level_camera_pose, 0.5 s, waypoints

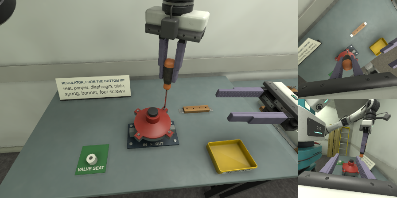R 201 249 224, -100 0 0, 0 0 100, 70. L 59 234 325, 0 100 0, 89 0 -46, 29. Base. Head 0 46. Camera 489, 0 72 70, 100 0 0
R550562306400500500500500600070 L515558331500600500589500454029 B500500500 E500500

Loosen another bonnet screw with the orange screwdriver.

L515558332500600500492500400000 E499500
